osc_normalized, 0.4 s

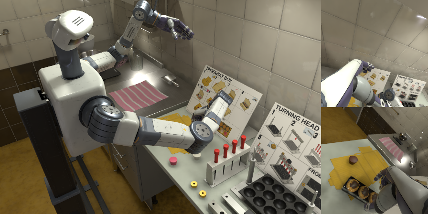R 595 -50 83, -1 0 -100, -31 95 1, 45, tips 15 6 125, 16 87 126, 6 44 74, -10 40 66, -22 39 59. L 586 76 533, 15 -82 -55, -95 -27 15, 96, tips 15 12 123, 21 -106 124, 4 -106 125, -13 -107 122, -28 -104 102. Base. Camera -112 -909 953, 41 73 -55, 85 -52 -6

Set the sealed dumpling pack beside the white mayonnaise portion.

[-0.018, 0.004, -0.059, 0.000, 0.000, 0.000, 0.02, 0.000, -0.031, -0.003, 0.000, 0.035, -0.003, 0.000, 0.001, 0.006, 0.000, 0.000, 0.000, 0.000, 0.000, 0.000, 0.000, 0.000, 0.000, 0.000, 0.000, 0.000, -1.00, 0.000, 0.000, 0.000, 0.000, 0.000, 0.000, 0.000, 0.000, 0.000, 0.000, 0.000, 0.000, 0.000, 0.000, 0.000, 0.000, 0.000, 0.000]
